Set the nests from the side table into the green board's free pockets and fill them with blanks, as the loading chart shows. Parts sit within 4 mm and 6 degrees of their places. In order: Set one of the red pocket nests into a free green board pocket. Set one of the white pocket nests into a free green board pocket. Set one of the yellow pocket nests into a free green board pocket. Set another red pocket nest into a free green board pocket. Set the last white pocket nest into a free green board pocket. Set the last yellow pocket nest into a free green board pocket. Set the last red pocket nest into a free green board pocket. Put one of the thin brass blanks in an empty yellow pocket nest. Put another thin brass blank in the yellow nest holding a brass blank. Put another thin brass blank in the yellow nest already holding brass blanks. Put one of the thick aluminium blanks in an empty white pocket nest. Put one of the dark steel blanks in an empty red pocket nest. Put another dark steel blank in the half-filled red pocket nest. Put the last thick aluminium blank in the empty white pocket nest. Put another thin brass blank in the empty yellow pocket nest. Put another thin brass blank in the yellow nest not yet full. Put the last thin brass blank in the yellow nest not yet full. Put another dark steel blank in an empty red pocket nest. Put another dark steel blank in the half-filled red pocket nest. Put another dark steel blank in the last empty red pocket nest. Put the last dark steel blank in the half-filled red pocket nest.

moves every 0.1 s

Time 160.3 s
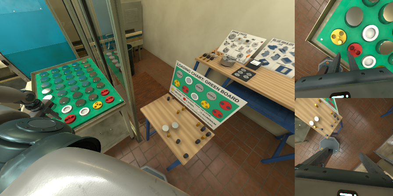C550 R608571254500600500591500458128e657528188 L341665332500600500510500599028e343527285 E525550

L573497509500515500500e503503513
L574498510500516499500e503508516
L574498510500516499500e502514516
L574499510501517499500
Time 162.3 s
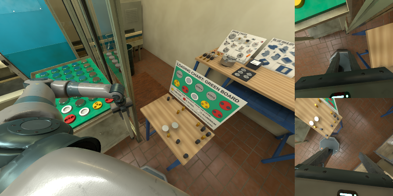C551 R608571253500600500591500458128e656528188 L460664339500600500590500544034e376585332 E525550

L573498483500519500500
L572498481500519500500
L571499478500518500500
L570499476500518499500
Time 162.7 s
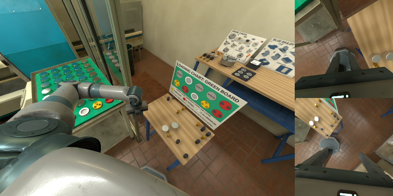C551 R607571253500600500591500458128e656528187 L483664334500600500597500524034e399597342 E525550

L570499474500517499500e578522518
L569499473500517499500e579518515
L569499472500516500500
L568499471500516500500
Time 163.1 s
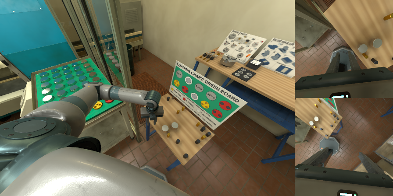C551 R607571253500600500591500458128e656528187 L506664326500600500600500505034e424604347 E525550

L567500471500515500500
L564502473501514499500
L555507476501510499500
L544512480500507499500
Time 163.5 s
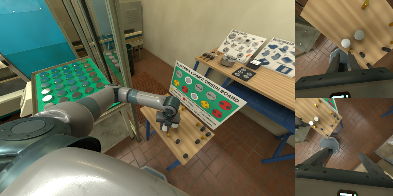C551 R607571253500600500591500458128e655528187 L524664318499600500600501490034e448608347 E525550

L528514486500504499500e530506493
L515514492
L506509497
hold
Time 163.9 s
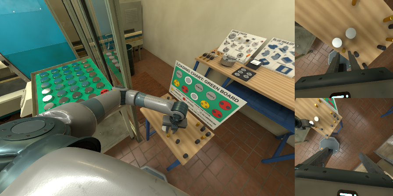C550 R607571253500600500591500458128e655528188 L534669314500600500599500486034e456610345 E525550

hold
L499500499
hold
hold
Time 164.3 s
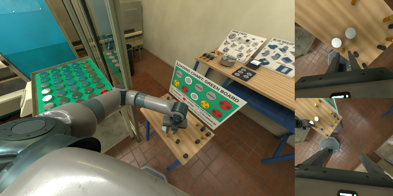C551 R607571253500600500591500458128e655528188 L534670314500600500599500486034e456610345 E525550

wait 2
L497499500
hold
L497500500
hold
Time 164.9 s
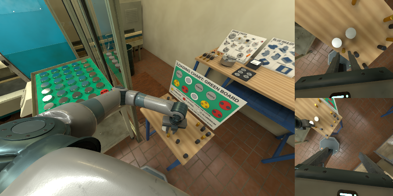C551 R607571253500600500591500458128e655528188 L534670314500600500599500486034e455610345 E525550

hold
hold
L498504500
L498511500
L498519500
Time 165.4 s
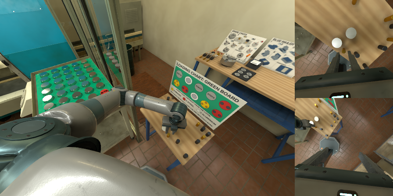C551 R607571253500600500591500458128e655528188 L534671314500600500599500486034e455611344 E525550

L499524500
L499526500
L499525499
L499521500
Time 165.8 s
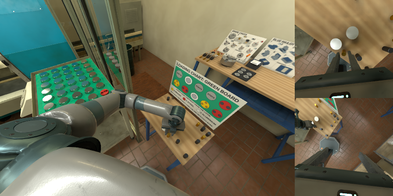C551 R607571253500600500591500458128e655528188 L534679314500600500599500486034e454614342 E525550

L499516499
L498511499
L499507499
hold
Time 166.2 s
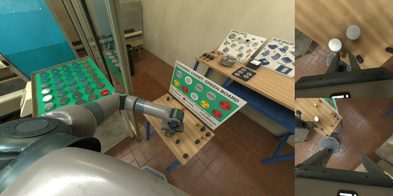C551 R607571253500600500591500458128e655528188 L534684314500600500599500486034e453616341 E525550

L499501500
hold
L498499500500500500466
hold
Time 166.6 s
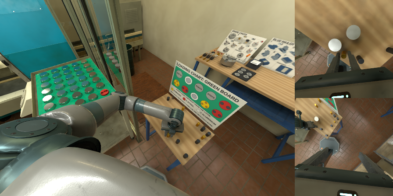C551 R607571253500600500591500458128e655528188 L534685314500600500599500486019e453617341 E525550

hold
L499499499
L499498499
L499495499
L499489500
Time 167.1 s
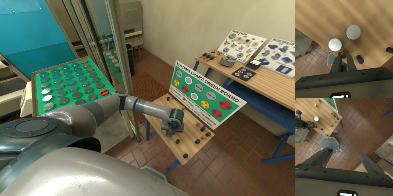C551 R607571253500600500591500458128e655528188 L534684314500600500599500486019e453617341 E525550

L499480500
L499473500
L498468499e505486510
L498467499e506485510
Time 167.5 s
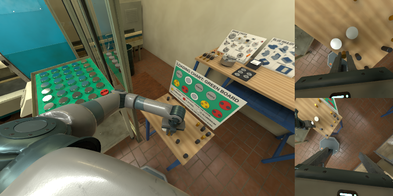C551 R607571253500600500591500458128e655528188 L534676314500600500599500486019e454614342 E525550

L498471499e505486509
L499478500
L499487499
hold
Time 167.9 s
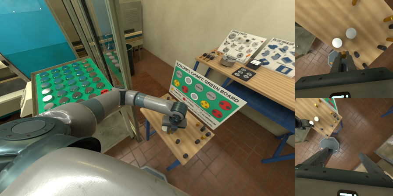C551 R607571253500600500591500458128e655528188 L534670314500600500599500486019e455611345 E525550

hold
hold
hold
L498494500
L495489501
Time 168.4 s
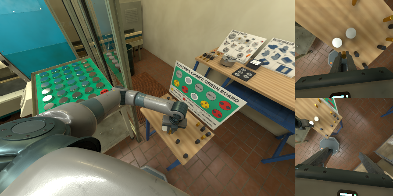C551 R607571253500600500591500458128e655528188 L534669314500600500599500486019e455610345 E525550

L488482504
L477479508500499500500
L462481515500497500500
L449485520500495500500
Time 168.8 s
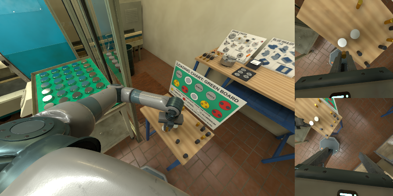C550 R607571253500600500591500458128e655528188 L528663316500600500599500487019e450608347 E525550

L438491525500494500500
L433495526500493500500e427484504
L430498526500492501500
L429499526500492501500
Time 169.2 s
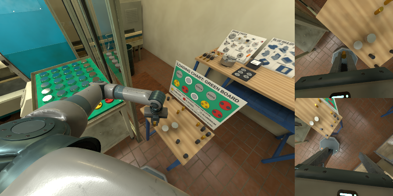C551 R607571253500600500591500458128e656528187 L506661326500600500600500495019e427603349 E525550

L429499525500491500500
L428499524500491500500
L428499523500491500500
L427499521500491501500
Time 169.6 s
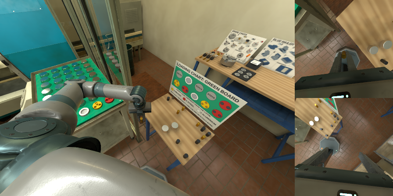C551 R607571253500600500591500458128e656528187 L483661334500600500600500505019e401596344 E525550

L426499519500491501500e427465473
L426499517500491501500e430461470
L426499515500490500500e433458466
L426499512500490500500e437457462
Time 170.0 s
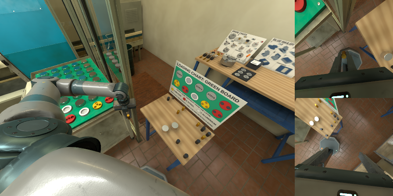C551 R608571253500600500591500458128e656528187 L463661339500600500599500514019e378584334 E525550

L425499510500490500500e442456459
L425499508500490500500e447452458
L425499506500490501500
L425499504501490501500
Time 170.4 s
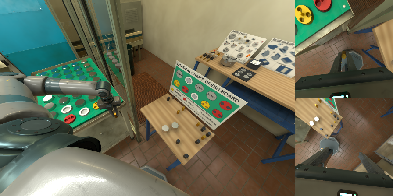C551 R608571253500600500591500458128e656528188 L436662342500600500596500527019e360569321 E525550

L425499501501490500500
L425498499500490500500
L425498497500490500500
L425498496500490500500
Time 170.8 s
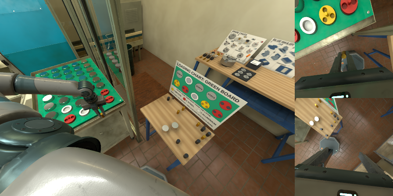C550 R608571253500600500591500458128e656528188 L415662342500600500593500536019e349553307 E525550

L425499495500490501500
L425499494500490501500
L425498494500490501500
L425498493500490500500e493468471
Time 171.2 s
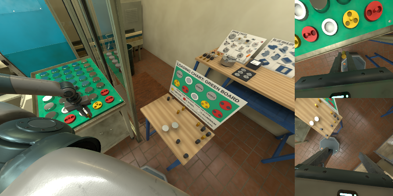C550 R608571253500600500591500458128e656528188 L388662341500600500588500547019e345539296 E525550

L425498493501490500500
L425499492501491500500
L425499492501491501500
L425498492500491501500
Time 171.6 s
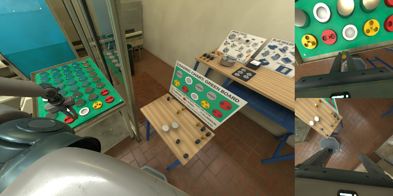C550 R608571253500600500591500458128e656528188 L367662339501600500583499555019e344530289 E525550

L425498491500491501500
L426498491500492501500
L425499491500492501500
L426500491500492501500
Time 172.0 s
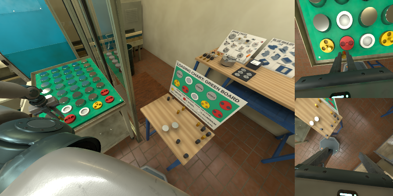C550 R608571253500600500591500458128e657528188 L340662336500600500577500564019e343527284 E525550

L430503491500493500500
L437508492501494500500
L450514493501496501500
L464520495
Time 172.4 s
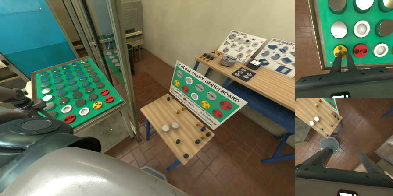C550 R608571253500600500591500458128e657528188 L321665334501600500573499569019e342532283 E525550

L479520497
L491517498
L497510498
hold
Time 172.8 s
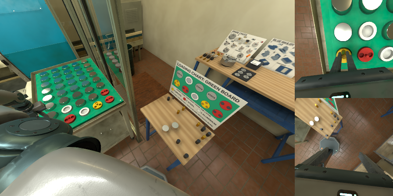C551 R608571253500600500591500458128e657528188 L317671334500600500572500569019e342537286 E525550

L500500498
hold
hold
hold
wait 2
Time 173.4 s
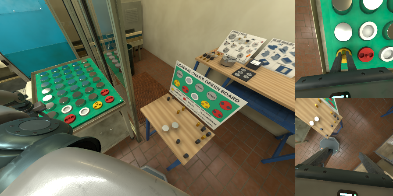C550 R608571253500600500591500458128e657528188 L317671334500600500572500569019e342537286 E525550

L502498498500500499500
hold
L502498498
hold
hold
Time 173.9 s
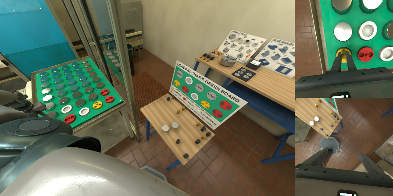C550 R608571253500600500591500458128e657528188 L317671334501600500572499569019e342537286 E525550

L500501499
L500503499
L500505499
L500506499
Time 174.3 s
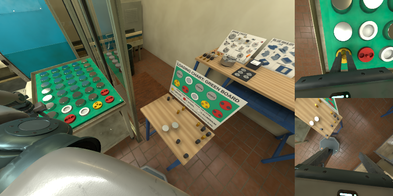C550 R608571253500600500591500458128e657528188 L317672334501600500572499569019e342538287 E525550

L500505499
L500504499
L500504498
L501504498
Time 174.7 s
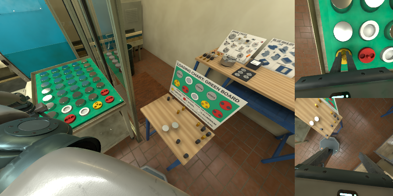C550 R608571253500600500591500458128e657528188 L317674334501600500572499569019e342540288 E525550

L501505499
L500505499
L500506499
L500507498
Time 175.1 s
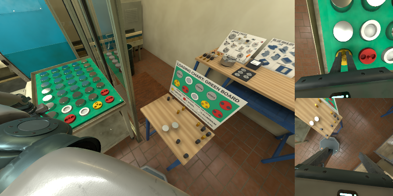C550 R608571253500600500591500458128e657528188 L317677334501600500572499569019e343541289 E525550

L501507499
L501506499
L501503499500500501500
hold
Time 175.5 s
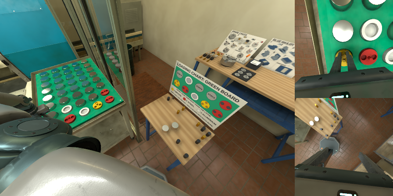C550 R608571253500600500591500458128e656528188 L317678334500600500572500569019e343542290 E525550

hold
hold
hold
L500501499500500499514
L500501499500500500509
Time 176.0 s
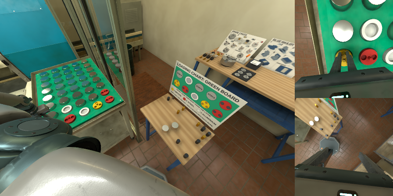C550 R608571253500600500591500458128e656528188 L317678334500600500572500569030e343542290 E525550

hold
L500500499500500500500
L500496498
L500491498
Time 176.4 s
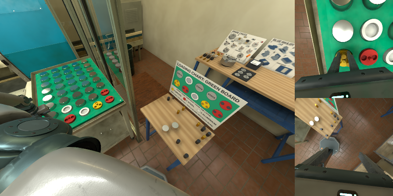C550 R608571253500600500591500458128e657528188 L317679334500600500572500569028e343543291 E525550

L501482498
L501472499
L508467499e497478482
L517467500500501500500e498476482
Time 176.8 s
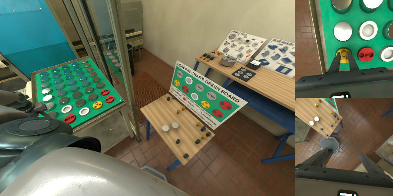C550 R608571253500600500591500458128e657528188 L318671334500600500572500569028e342538287 E525550

L532473502500504500500e500476486
L547480505500508500500e502478493
L560487507501511500500e503482499
L570492508501514500500e504487506
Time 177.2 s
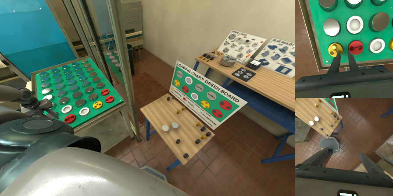C550 R608571254500600500591500458128e657528188 L330665335500600500577500564028e342531284 E525550

L574496508501515500506e504493509
L575498508501517500500e503498510
L576499508501517500500
L576498508501518500500
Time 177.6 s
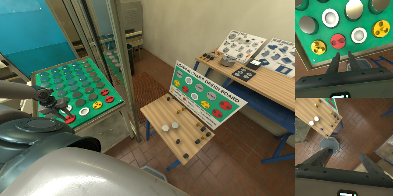C550 R608571253500600500591500458128e656528188 L357664339499600501588500547034e343529287 E525550

L576498508501518500500
L576499507501518500500
L576499507501519500500
L576499507502519500500
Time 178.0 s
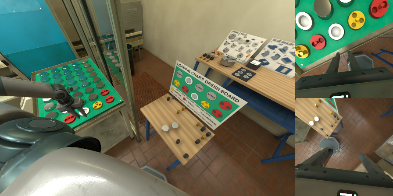C550 R608571253500600500591500458128e656528188 L381664341499600502596500528034e344535293 E525550

L576498507502520500500
L576498506502520500500
L576499505501520500500
L576499504501520499500
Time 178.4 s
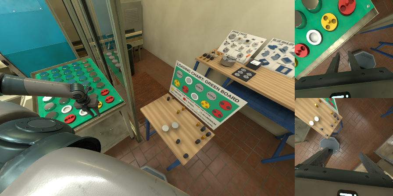C550 R608571253500600500591500458128e656528188 L406664343499600504600501506034e347546302 E525550

L576499503501520499500
L576499502502520499500
L576499500502520500500
L576499499502521500500e536549543
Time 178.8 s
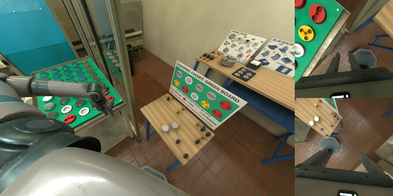C550 R608571253500600500591500458128e656528188 L430664344501600505599500483034e354562314 E525550

L577498497502521500500e543550544
L576498494501521499500e548546543
L576498492501521499500e553545542
L576499490501521499500
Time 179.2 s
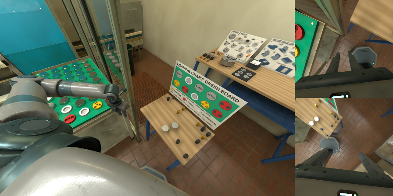C551 R608571253500600500591500458128e656528188 L455664343503600506592500461034e368578327 E525550

L576499488501521499500
L575499487502521499500
L575499486502520499500
L575499485501520499500
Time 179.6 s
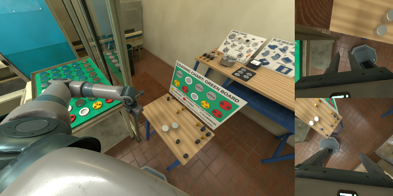C551 R608571253500600500591500458128e656528188 L479664339505600507580500441034e388591339 E525550

L575498484501520499500e575525528
L575498484501520499500
L574499483501520499500
L574499482501520499500
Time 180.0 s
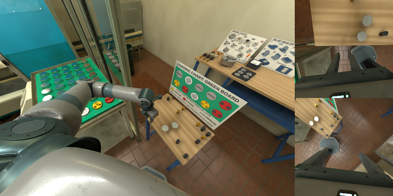C551 R607571253500600500591500458128e656528187 L503664334507600506565500424034e412598347 E525550

L574499481501520499500
L574498481501520498500
L573498481501519498500
L573498480501519498500e574501502
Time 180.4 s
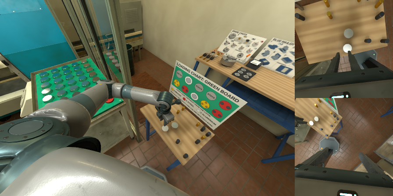C551 R607571253500600500591500458128e655528187 L527664328509599505547500412034e437602350 E525550

L572499479501518498500
L573498480501518498500
L572499479500518499500
L573498479500517498500
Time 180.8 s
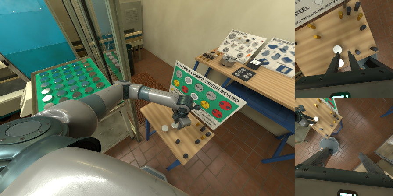C551 R607571253500600500591500458128e655528188 L548664323511599504530500405034e461602349 E525550

L572498479500517498500
L572498479501516498500
L571499479501516498500
L570500478501515498500e565489474
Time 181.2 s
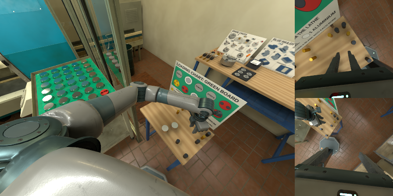C551 R607571253500600500591500458128e655528188 L571664316512599501512500401034e483600343 E525550

L564504480500513498500e558490473
L555508484500510498500
L540512489
L524514493501503499500
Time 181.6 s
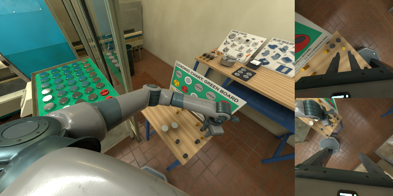C550 R607571253500600500591500458128e655528188 L591667311513599499499499400034e499598335 E525550

L511512496
hold
hold
L499500500500500499500
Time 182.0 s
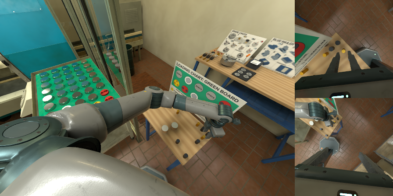C550 R607571253500600500591500458128e655527188 L594670310513599500499500400034e502599332 E525550

hold
L499499500
hold
L499504500
L500511500
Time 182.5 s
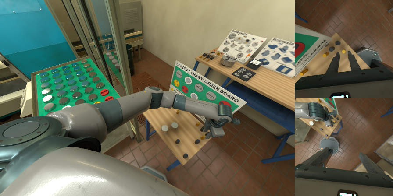C550 R607571253500600500591500458128e655528188 L594670310514599500499500400034e502599332 E525550

L501519500
L501524500
L502526500
L502525500
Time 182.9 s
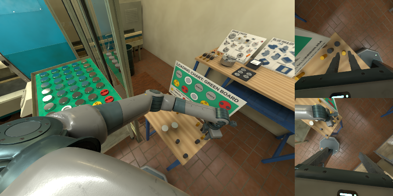C550 R607571253500600500591500458128e655528188 L595677310514599500499500400034e502602330 E525550

L501521500
L501516499
L500510499
L500506499
